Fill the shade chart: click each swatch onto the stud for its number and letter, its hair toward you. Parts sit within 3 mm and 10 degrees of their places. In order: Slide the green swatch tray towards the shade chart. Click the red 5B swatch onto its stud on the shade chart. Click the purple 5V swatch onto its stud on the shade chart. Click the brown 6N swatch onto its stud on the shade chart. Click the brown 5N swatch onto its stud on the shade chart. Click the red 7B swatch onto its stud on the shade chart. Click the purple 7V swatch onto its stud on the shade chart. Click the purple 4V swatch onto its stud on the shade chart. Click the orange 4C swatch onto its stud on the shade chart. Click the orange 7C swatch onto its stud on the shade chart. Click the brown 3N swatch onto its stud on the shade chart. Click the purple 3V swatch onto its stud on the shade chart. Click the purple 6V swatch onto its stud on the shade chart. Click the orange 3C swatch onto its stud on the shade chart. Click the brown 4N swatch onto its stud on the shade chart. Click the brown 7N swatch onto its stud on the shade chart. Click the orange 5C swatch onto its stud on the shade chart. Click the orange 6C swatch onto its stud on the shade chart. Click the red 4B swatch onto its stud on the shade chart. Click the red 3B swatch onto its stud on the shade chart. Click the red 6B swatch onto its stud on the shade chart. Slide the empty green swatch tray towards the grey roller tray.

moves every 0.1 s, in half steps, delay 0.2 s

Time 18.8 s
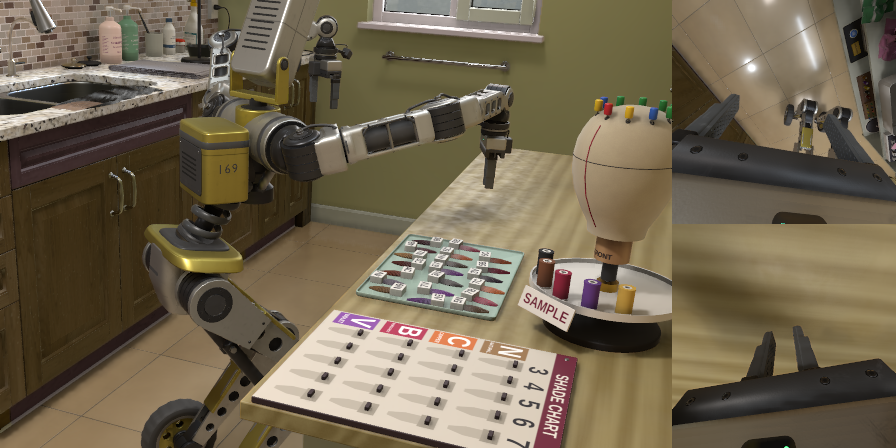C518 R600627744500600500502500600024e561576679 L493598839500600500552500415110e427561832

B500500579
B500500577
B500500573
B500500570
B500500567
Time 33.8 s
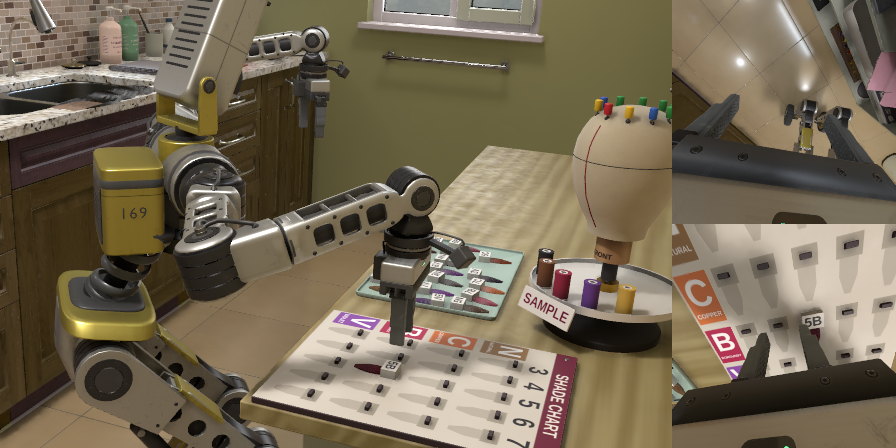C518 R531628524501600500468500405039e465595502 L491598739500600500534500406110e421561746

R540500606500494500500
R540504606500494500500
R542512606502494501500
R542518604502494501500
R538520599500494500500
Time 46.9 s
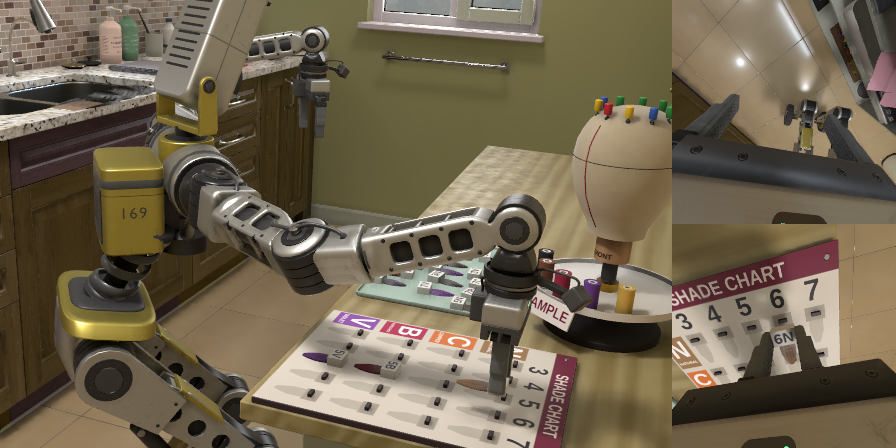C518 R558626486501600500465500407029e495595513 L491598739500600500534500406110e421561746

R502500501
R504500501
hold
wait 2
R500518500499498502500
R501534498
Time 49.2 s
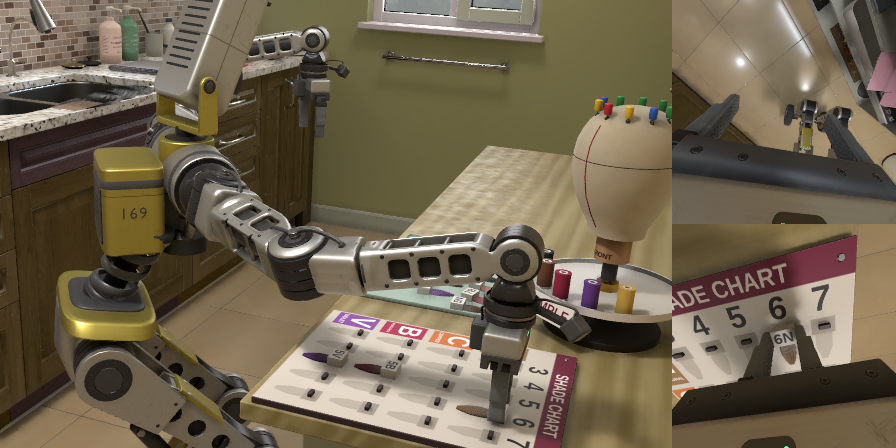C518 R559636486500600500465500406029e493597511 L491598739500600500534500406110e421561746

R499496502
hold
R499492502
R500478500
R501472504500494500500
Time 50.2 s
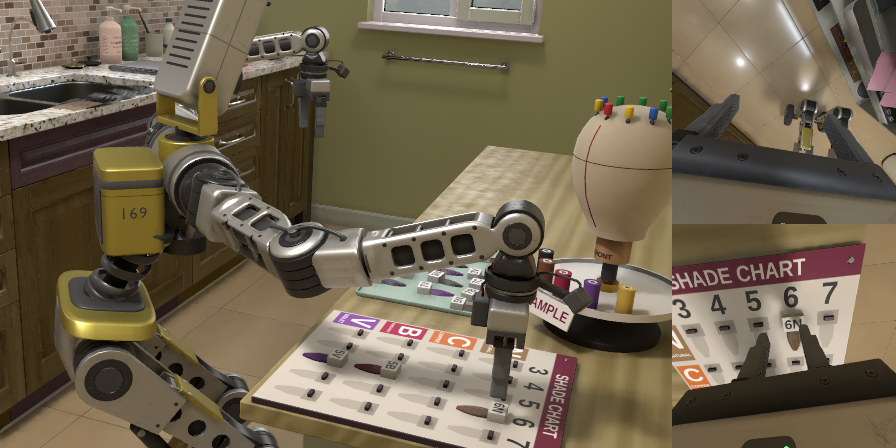C518 R559629491500600499482499402039e494596512 L491598739500600500534500406110e421561746

R499496594502408501500
R501500596501406502500
R501502596502406501500
R501502596502406501500
R501500596502408501500
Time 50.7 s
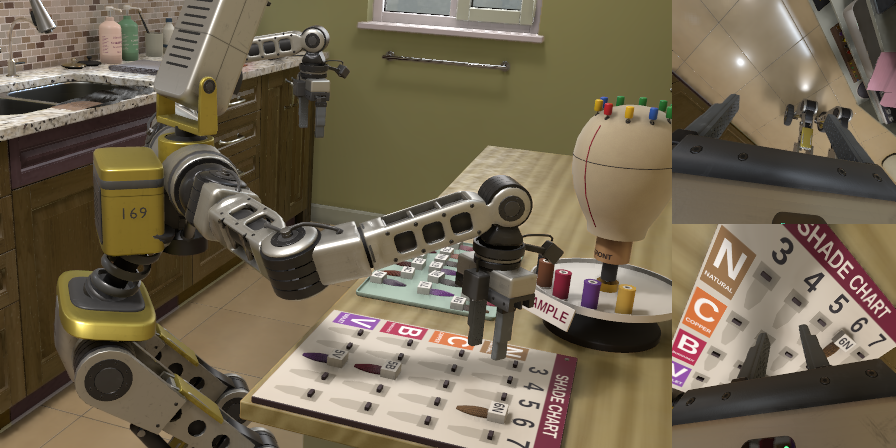C518 R559627512500600499551500414039e491596510 L491598739500600500534500406110e421561746

R503500597500408500500
R501500596500406500500
R501500596502406501500
R501502596502408501500e535504523
R501506594502408501500
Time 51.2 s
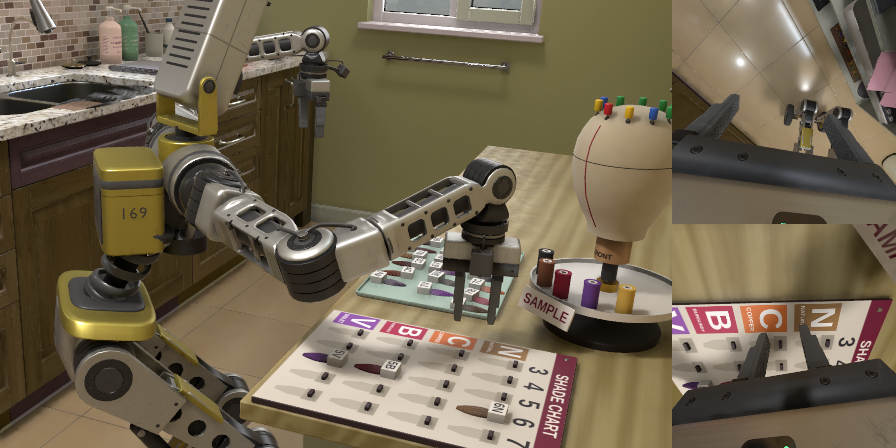C518 R559627540500600499600500494039e496598513 L491598739500600500534500406110e421561746

R501510594500406500500
R501518594499406502500
R502520590499412502500
R503520580502422501500e532502532
R505518562502438501500e522494523
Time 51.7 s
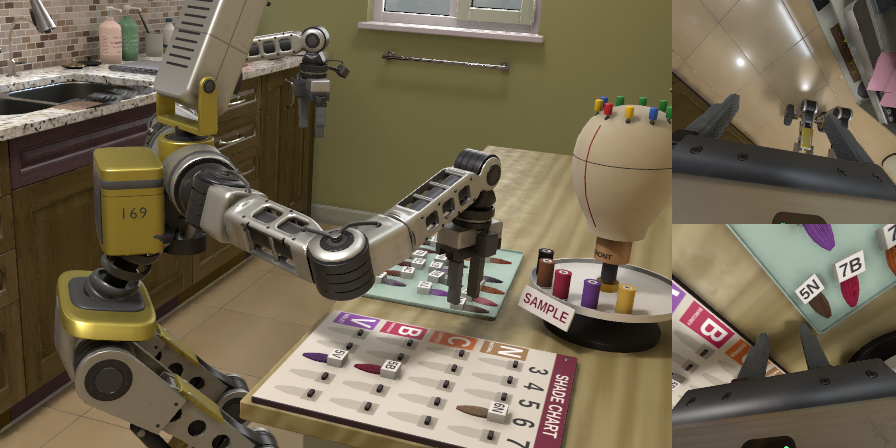C518 R559630566500600499569501572039e507600522 L491598739500600500534500406110e421561746

R505514541502458501500
R502508521500478500500
R502502509
hold
R500500500
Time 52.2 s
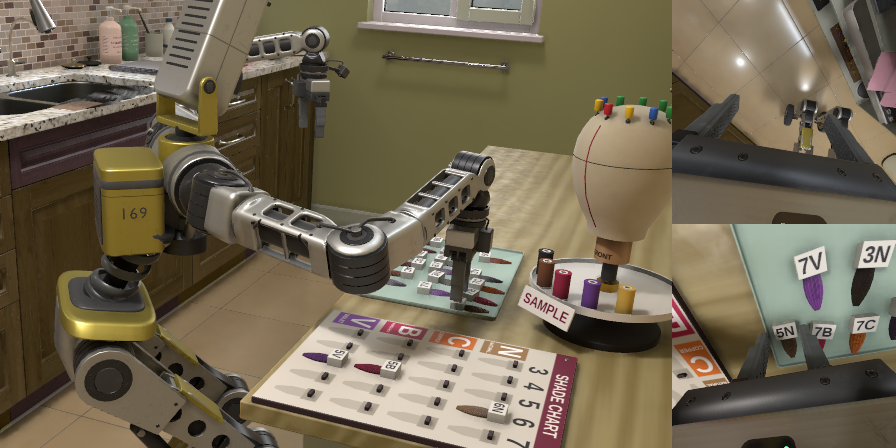C518 R560634578499600499534501594039e513601528 L491598739500600500534500406110e421561746

hold
R501504498
R500508500502500499500
R500514500
R500518500
R500518500
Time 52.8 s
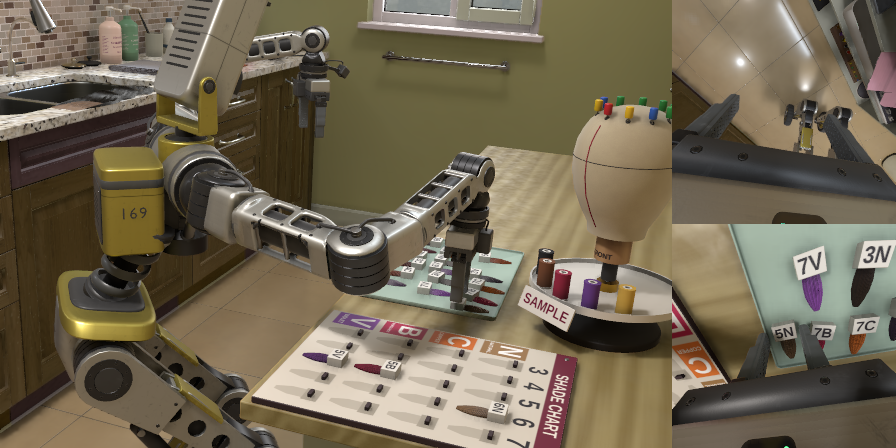C518 R560634578500600500534500594039e513601528 L491598739500600500534500406110e421561746

hold
hold
hold
hold
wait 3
R499500498500500500461
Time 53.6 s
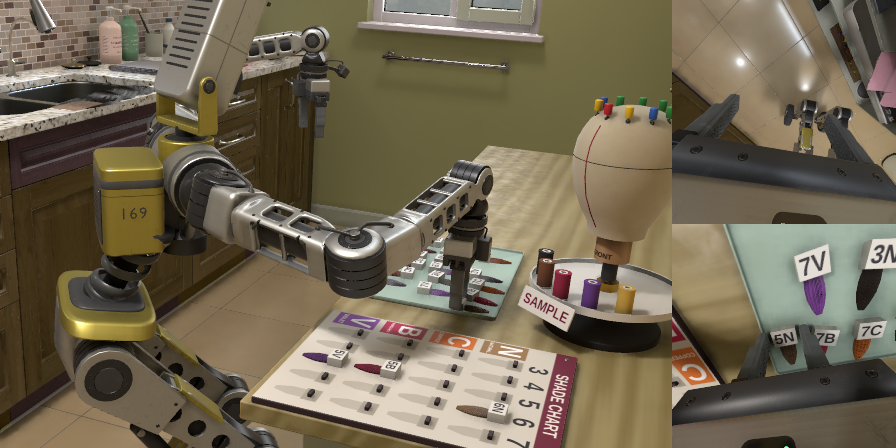C518 R560637578500600500534500594039e512602527 L491598739500600500534500406110e421561746

hold
R500500500
hold
R500490500
R500474500
R499462496500506500500
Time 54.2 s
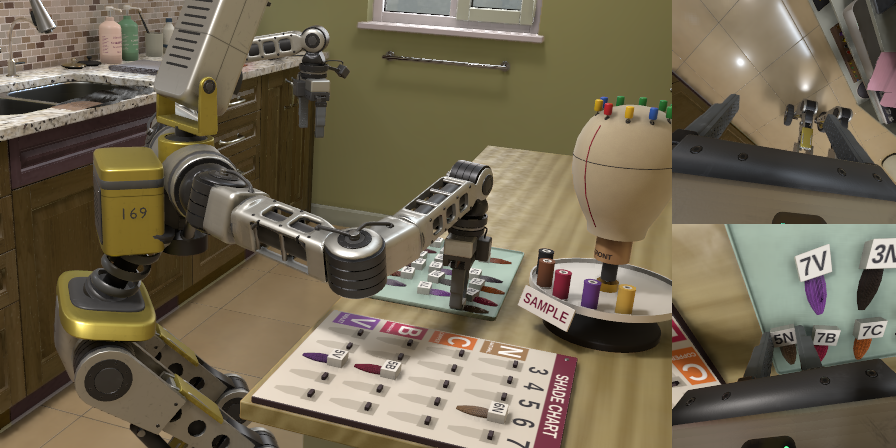C518 R560637578500600500534500594029e512602527 L491598739500600500534500406110e421561746

R500460487500514500500
R498464472500532500500e488478484
R495470453500552500500e478476475
R496476436500570500500
R497484424499584502500
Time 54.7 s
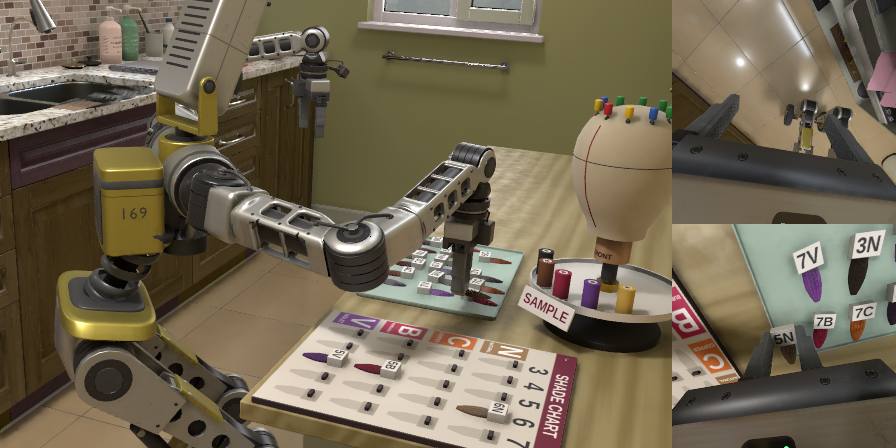C518 R559629575500600501545499589029e512598527 L491598739500600500534500406110e421561746

R502492417499592502500
R504496416500594500500
R504500416500594500500
R504502418500594500500
R505502418500594500500
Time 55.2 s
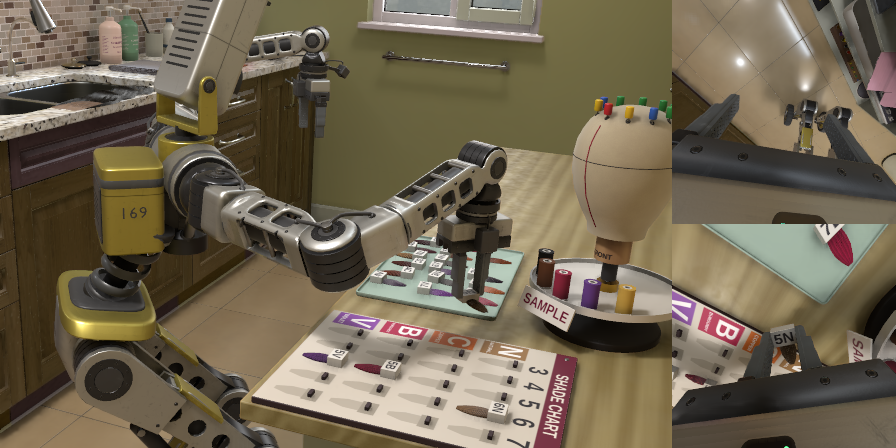C518 R559625555500600501595500532029e503596518 L491598739500600500534500406110e421561746

R506500416498594499500
R504500416498592499500
R504500416500592500500
R505500418500594500500
R505502418499594502500
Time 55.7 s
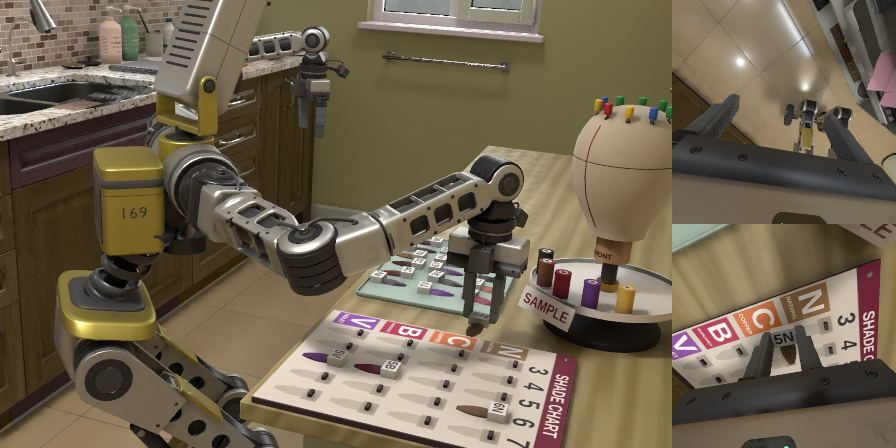C518 R561625533500600500585500448029e496596513 L491598739500600500534500406110e421561746

R504504418499594502500
R504504416500592500500
R505504420498588499500
R506504431498578499500
R505504447498562499500
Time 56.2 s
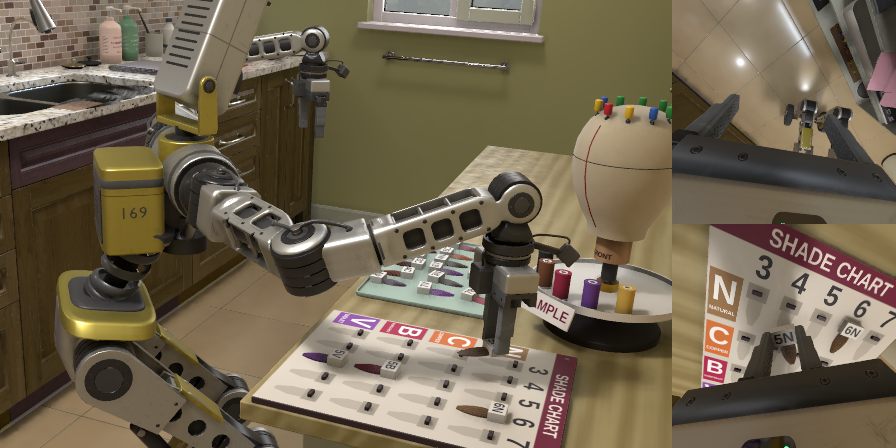C518 R562626510500600501515501401029e495595512 L491598739500600500534500406110e421561746

R504504466498540499500
R501502482500522500500
R500500492500508500500
hold
hold
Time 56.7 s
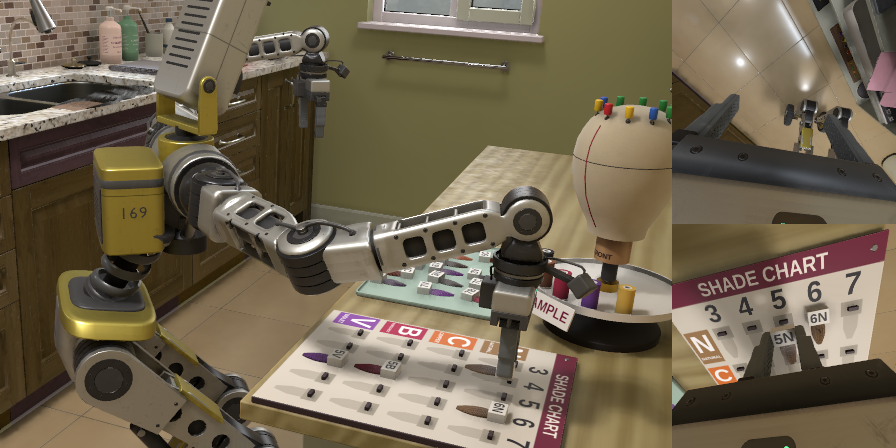C518 R563627498500600501466501406029e497595514 L491598739500600500534500406110e421561746

R503516503
R505532506498500501500
R503536503
R500530500500500500500
R498528499
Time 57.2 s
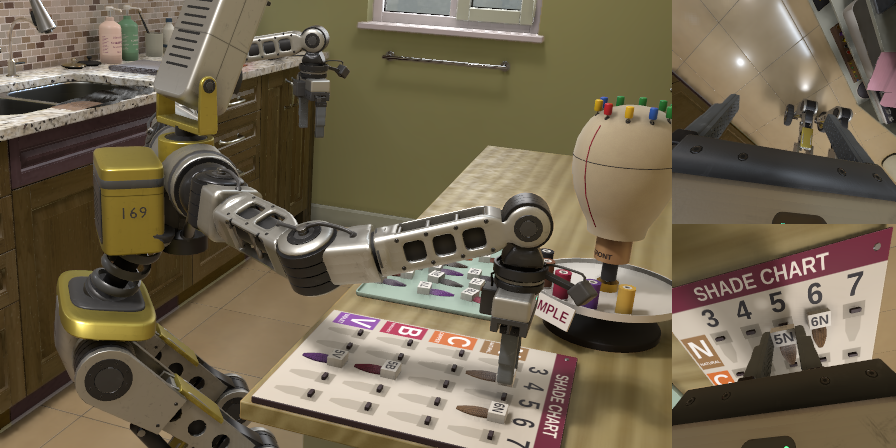C518 R564630498500600500465500406029e497596513 L491598739500600500534500406110e421561746

R500530500
R500542500
R500550500
R500530500
R500506500
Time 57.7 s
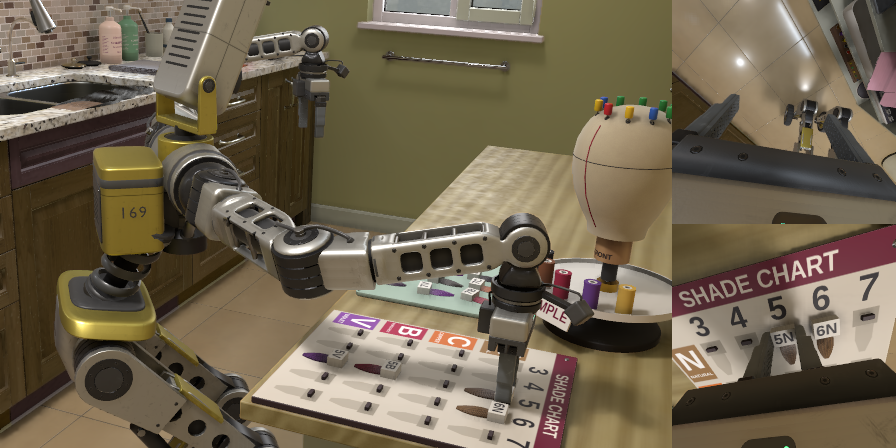C518 R564636498501600499465500406029e495597512 L490598739500600500534500406110e421561746

R500498500
R500494500
hold
hold
hold
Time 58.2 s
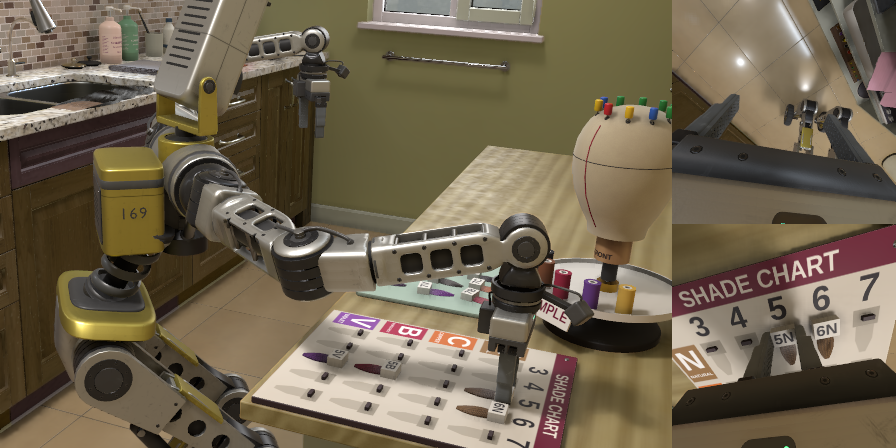C518 R564636498500600500465500406029e495597512 L491598739500600500534500406110e421561746

hold
R500494500500500500510
hold
hold
hold
R499492502
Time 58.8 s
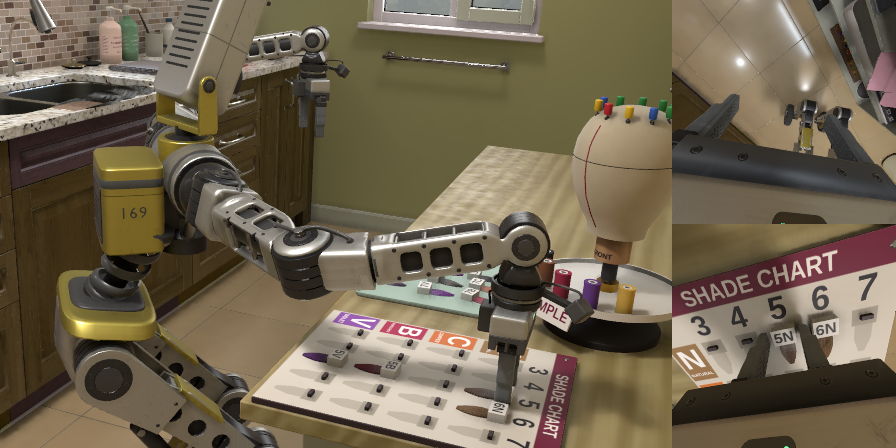C518 R564635498501600500465500406039e495597512 L491598739500600500534500406110e421561746

R499478502
R500470506500494500500
R499474516499484502500
R497482537499468502500
R496486562500448500500
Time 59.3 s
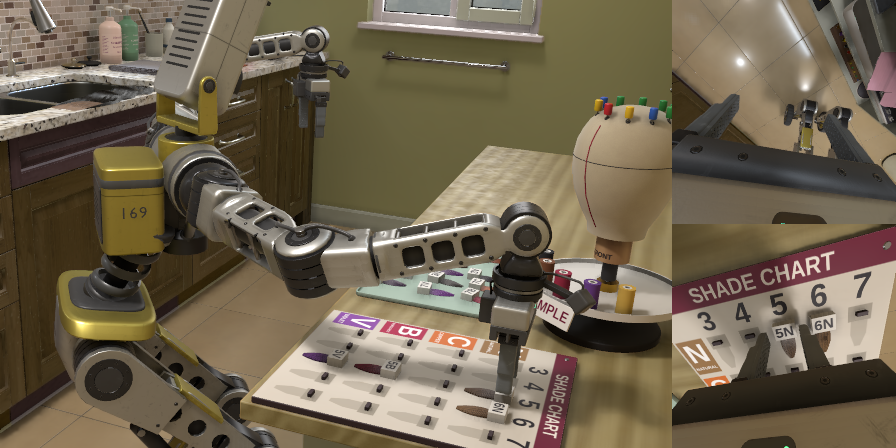C518 R564631498500600500466500406039e496596513 L491598739500600500534500406110e421561746

R495488582500428500500
R494492596500412500500e495494496 Le498500499
R494496605502406501500
R493498608502404501500
R493500608501404502500
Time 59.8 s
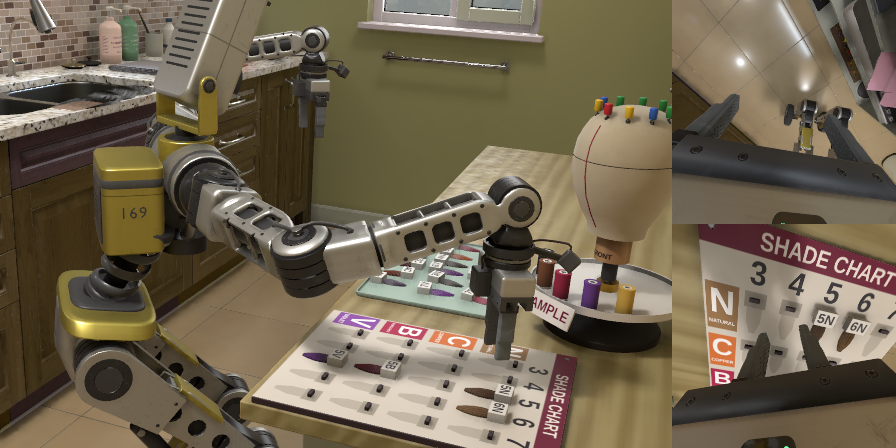C518 R563627516500600499520499402039e494596512 L491598739500600500534500406110e421561746

R493500608501404502500
R493500608502404501500
R493502608500406500500
R495504607500406500500
R497506608502404501500
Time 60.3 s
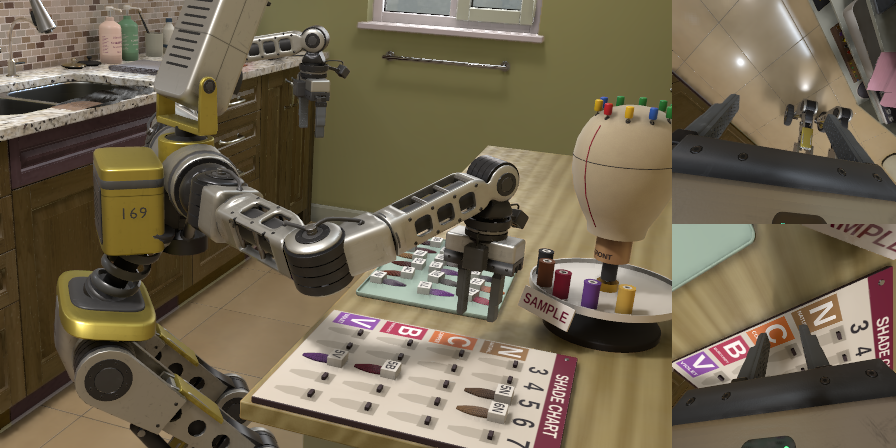C518 R560627545500600499589500455039e500597515 L491598739500600500534500406110e421561746

R504510607502404501500e548502543
R512516606502404501500e551502553
R524520597500410500500e551506559
R529522584500420500500e547506560
R529518565500436500500
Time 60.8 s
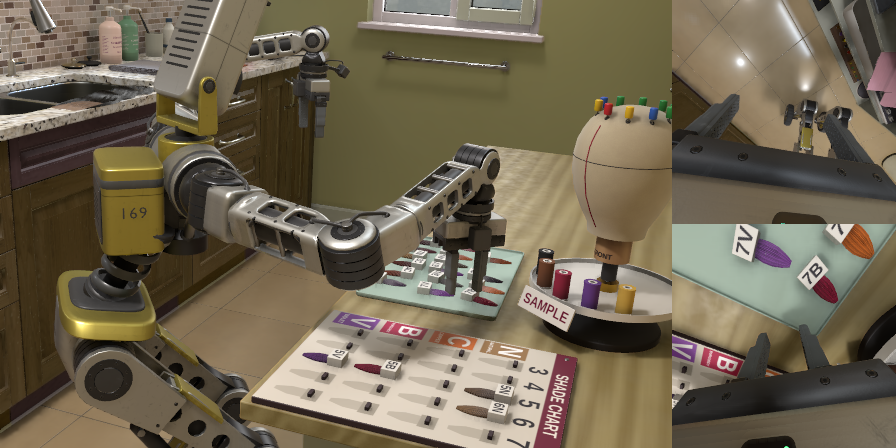C518 R561629574500600500591500541039e512598527 L491598739500600500534500406110e421561746

R521512542500458500500
R513508520502478501500
hold
R502500501500498500500
R500500500
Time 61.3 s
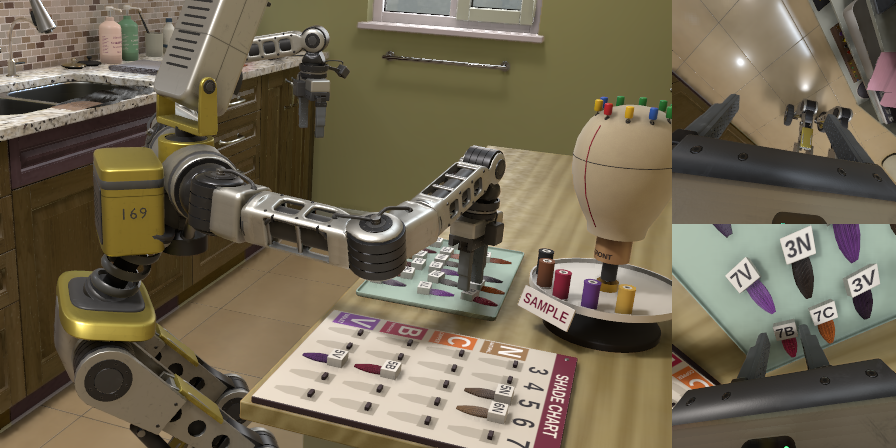C518 R567634589500600500559501581039e520599538 L491598739500600500534500406110e421561745

hold
hold
R500504500
R500510500501500498500
R501516498
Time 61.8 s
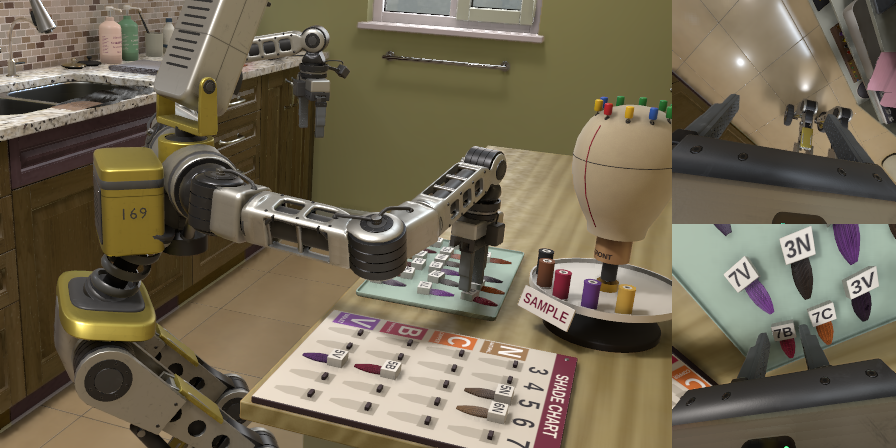C518 R567634589500600500558501581039e520599539 L491598739500600500534500406110e421561745

R499518498
R500512500
hold
hold
hold
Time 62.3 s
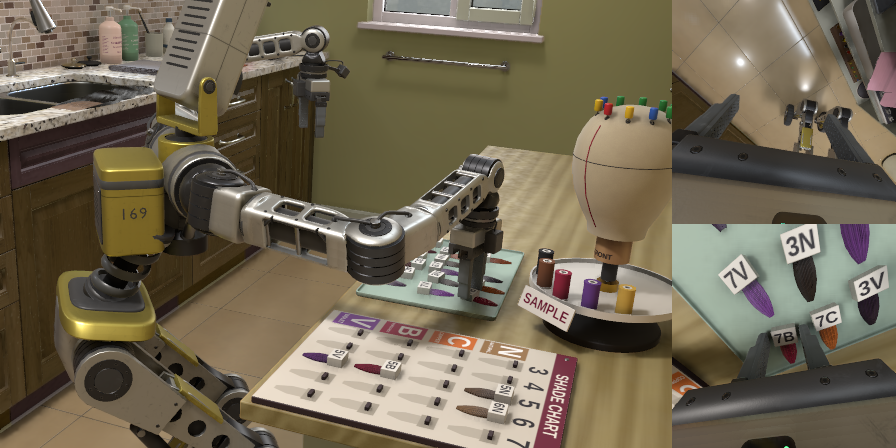C518 R567637589501600500558500581039e520600538 L491598739500600500534500406110e421561745

R500500500500500500461
hold
hold
hold
R500492500
R500474500
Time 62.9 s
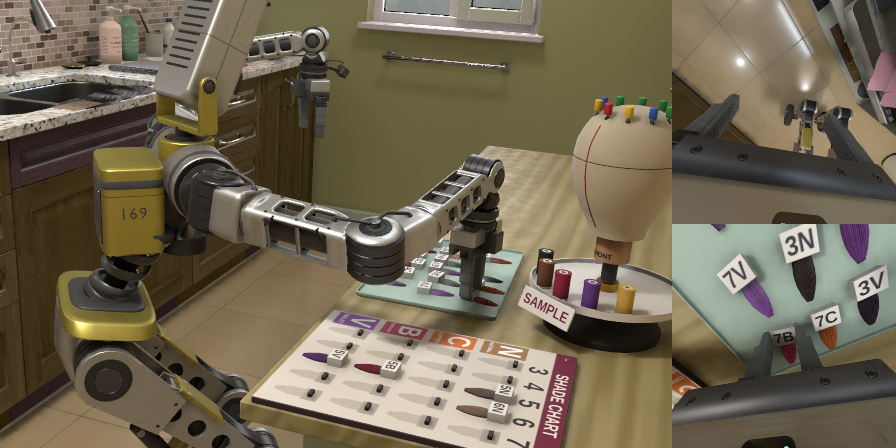C518 R567637589501600500558500581029e520600538 L491598739500600500534500406110e421561745

R493462496500506500500
R483460487500516500500e492474483
R470464466500532500500e475474464
R452466442502554501500e460482444
R438476419501572502500
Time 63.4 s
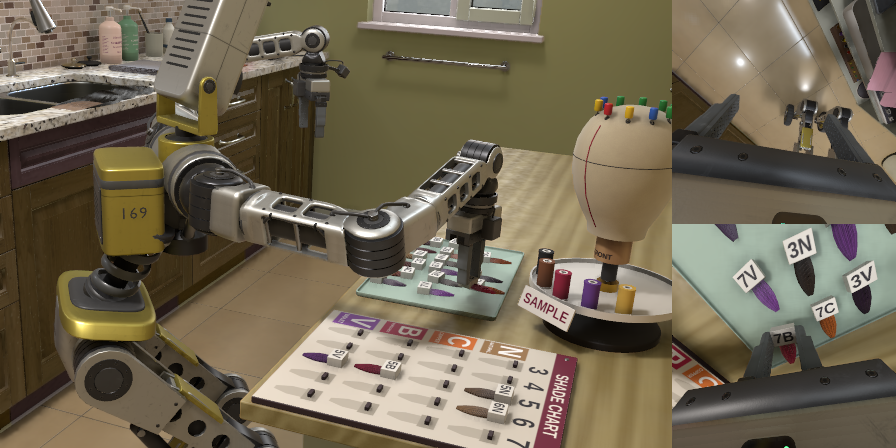C518 R565629587501600500565500576029e519597537 L491598739500600500534500406110e421561746

R431484400499586502500
R432492390499594502500
R437496383500596500500
R442500380500596500500
R446500380501596502500
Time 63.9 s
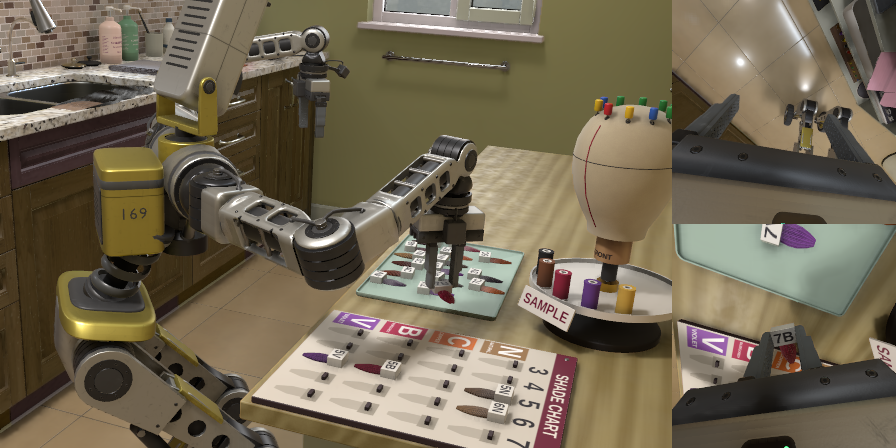C518 R548625562501600500599499512029e502595517 L491598739500600500534500406110e421561745

R448500378499596502500
R448500378499596502500
R448500378500596500500
R448502378500596500500e404478486
R448504378499596502500e407452496
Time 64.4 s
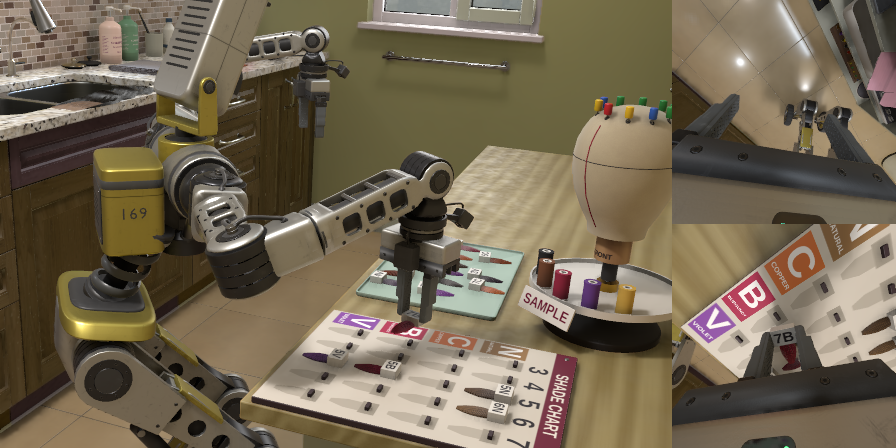C518 R534625530500600501571500430029e474594503 L491598739500600500534500406110e421561745

R448504378498596501500e415440504
R452504386498590499500
R457504398498580499500
R467504421500562500500
R478504448500542500500
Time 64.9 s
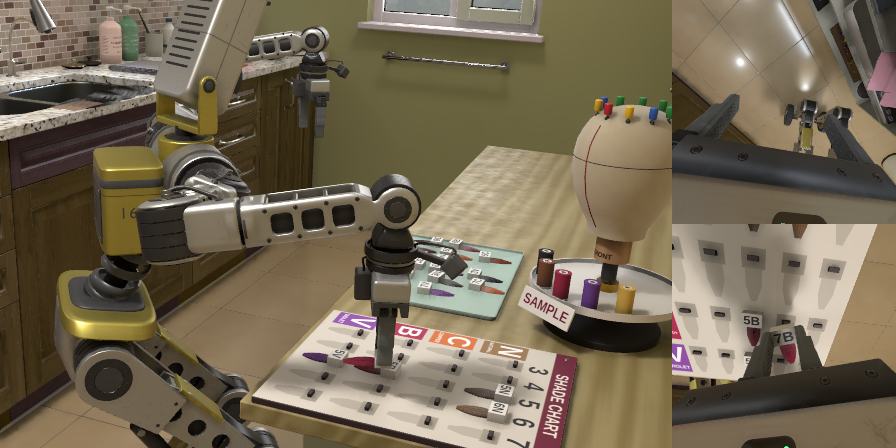C518 R521626498500600501492501400029e451584502 L491598739500600500534500406110e421561746

R488502471498522499500
R495502488498508501500
hold
R501500502
hold
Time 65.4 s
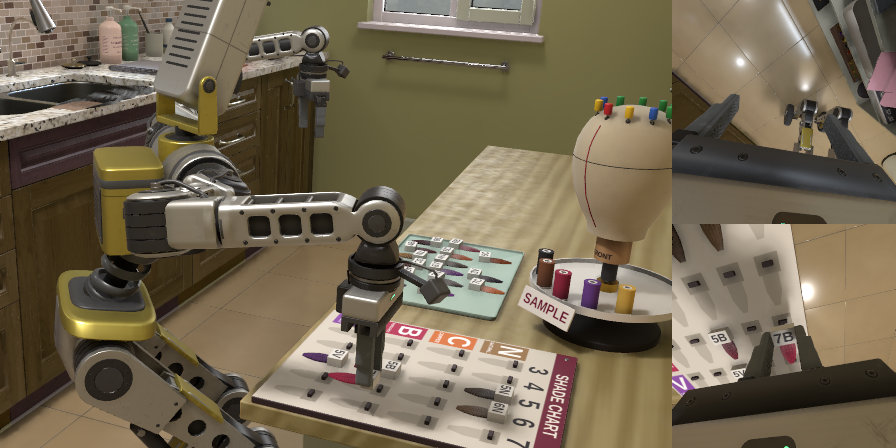C518 R516626487500600500464500407029e446582503 L491598739500600500534500406110e421561746

R501508502
R504524501502498499500
R504534501
R502534501
R499530502
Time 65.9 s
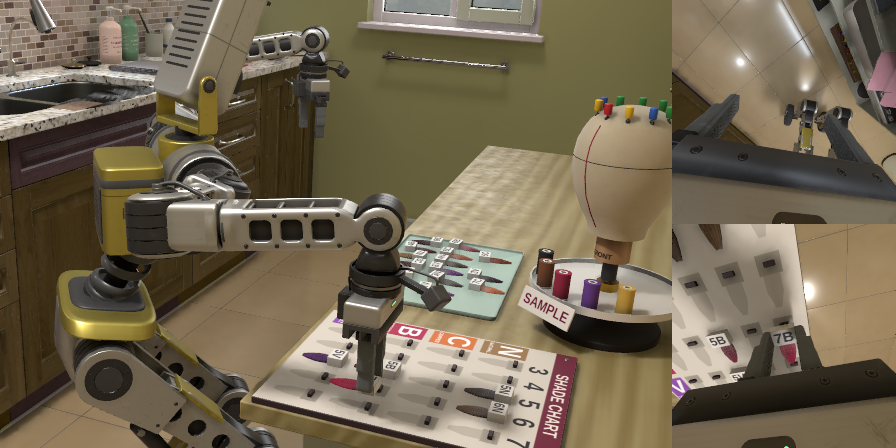C518 R517630488500600501465501406029e447583503 L491598739500600500534500406110e421561746

R499528502
R500532500e496512499
R502550501
R501536502
R499514502
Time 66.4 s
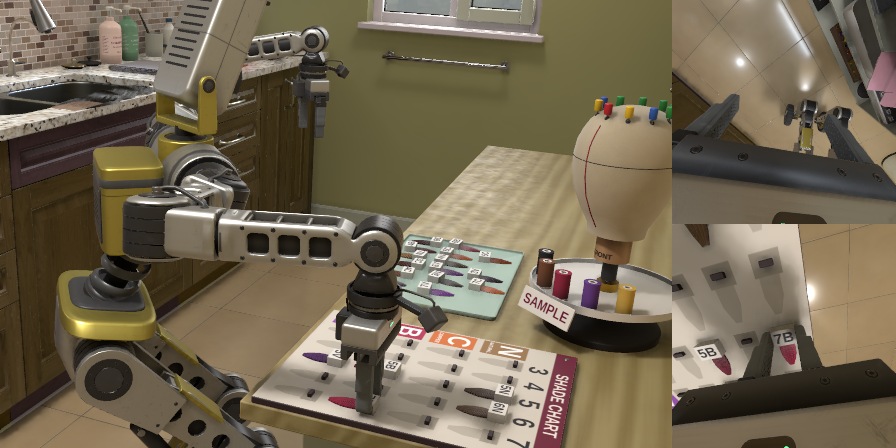C518 R517636488502600500465500406029e446584503 L490598739500600500534500406110e421561746

R499500502
R501496502
R501494502
hold
hold
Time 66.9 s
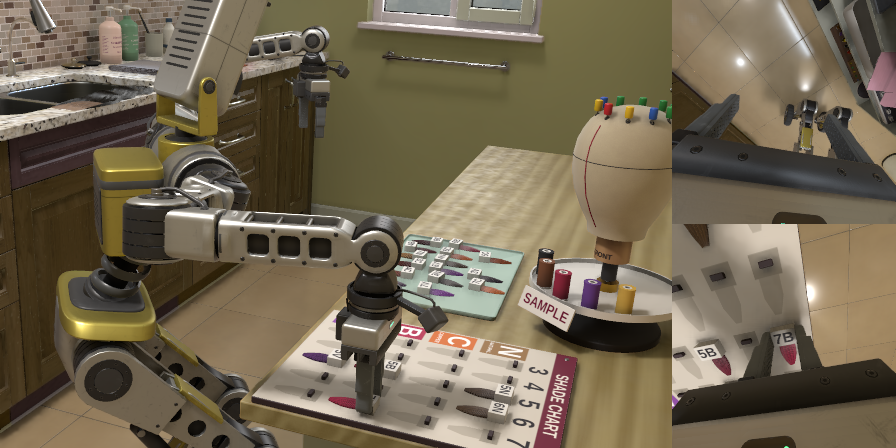C518 R517636488501600500465500406029e446584503 L491598739500600500534500406110e421561745

hold
R501492502501500502510
hold
hold
hold
R500494500
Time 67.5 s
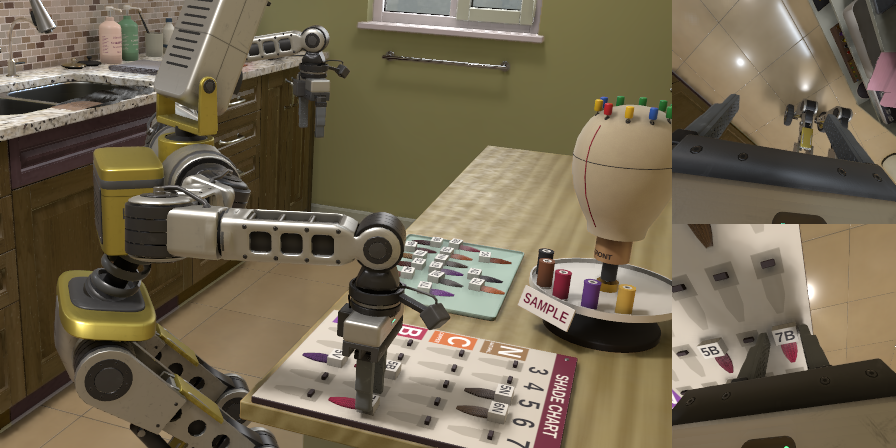C518 R517635488500600500465500406039e446584503 L491598739500600500534500406110e421561746

R500480500
R500472506500494500500
R503474518500484500500
R510480538500468500500
R519484562500448500500e511508497
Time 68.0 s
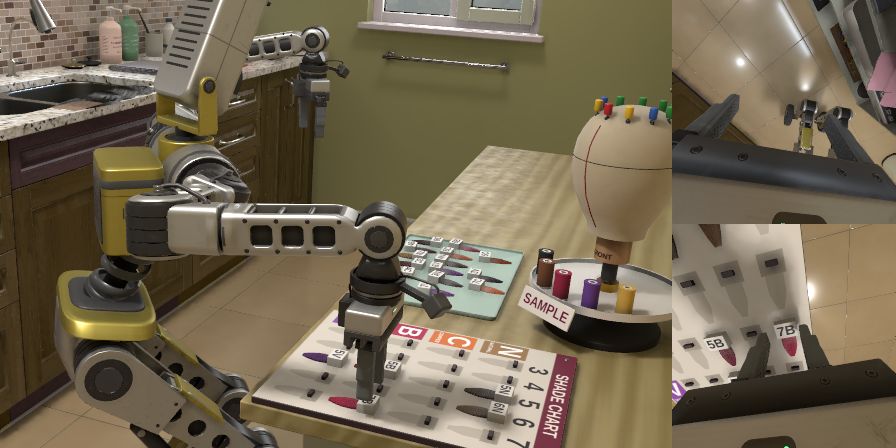C518 R517631489500600500468500405039e447583503 L491598739500600500534500406110e421561746

R525488585500428500500e520514496
R529490600500412500500e533514495
R531494607500406500500e541512495
R532498610502406501500e553512497
R532500610502406501500e565520498
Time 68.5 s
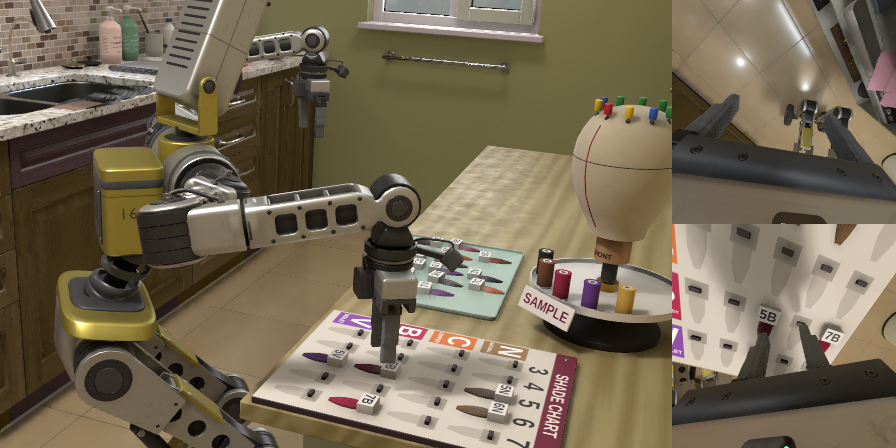C518 R522627506500600500520500402039e451585502 L491598739500600500534500406110e421561746

R532500610500404500500
R532500610500404500500
R532502610500404500500
R532502610502406501500
R532500610502406501500
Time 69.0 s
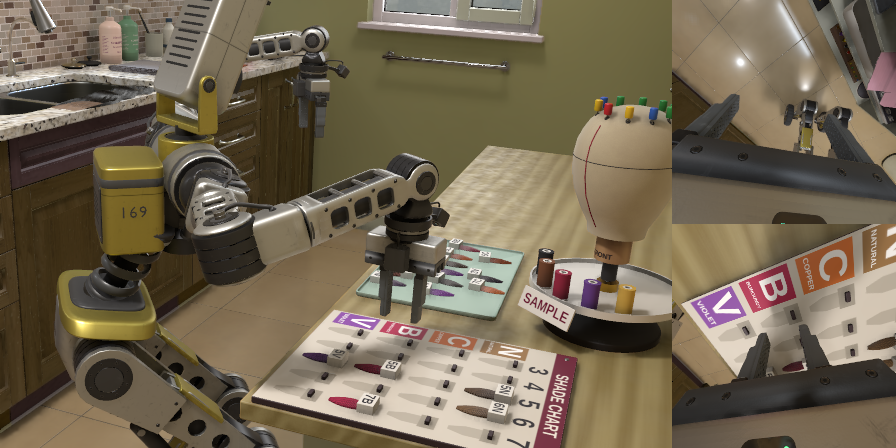C518 R531627539500600500593500463039e469590503 L491598739500600500534500406110e421561746

R532500610501404498500
R532504610501404498500
R532510610500406500500
R532518610500406500500e586518567
R530522603502410501500e569500562
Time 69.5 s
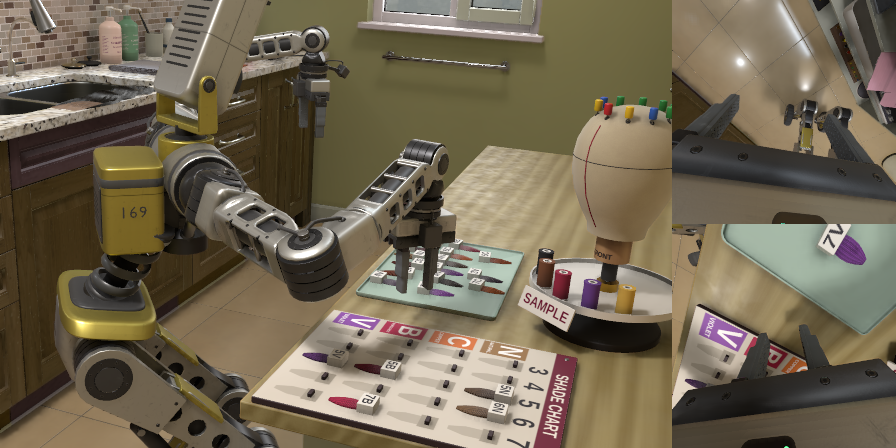C518 R540627569500600500587500549039e497598513 L491598739500600500534500406110e421561746

R527518591502418499500e556492558
R522516573501436498500e543494550
R515514548501458498500e526490531
R507508525500478500500e512492516
R502502509e505494506
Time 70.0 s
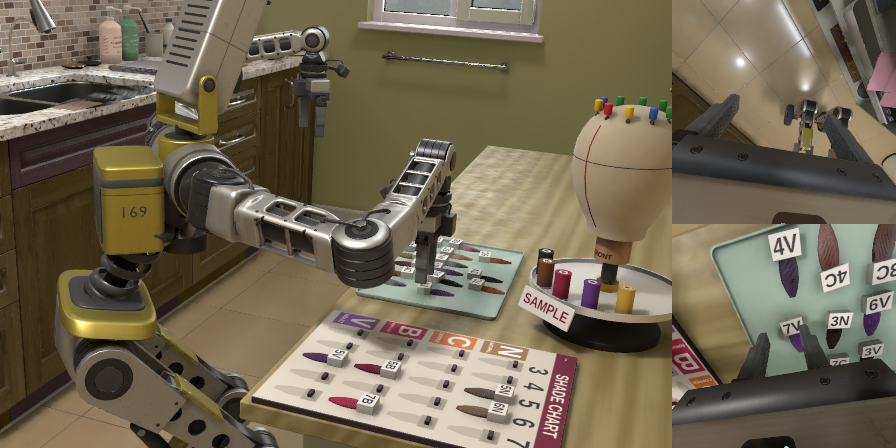C518 R547632593500600500533500594039e515599530 L491598739500600500534500406110e421560746

hold
hold
hold
R501508498
R501516498
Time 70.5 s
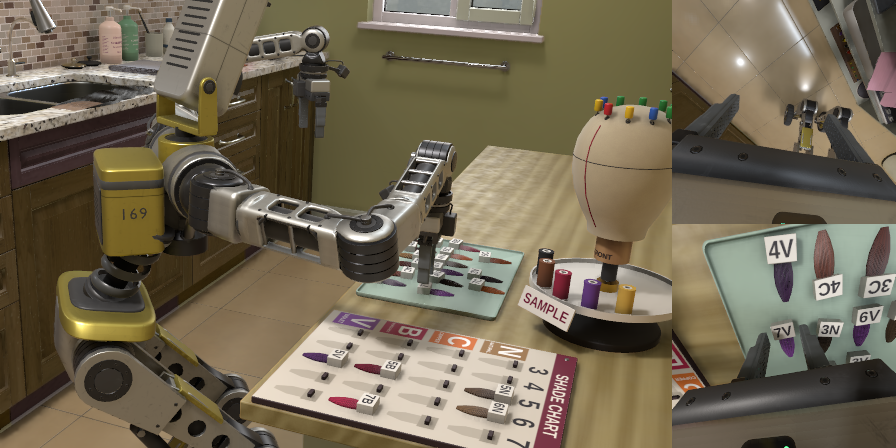C518 R547633595500600500527500596039e516598533 L491598739500600500534500406110e421561745

R500520500
R500520500
hold
R500504500
hold
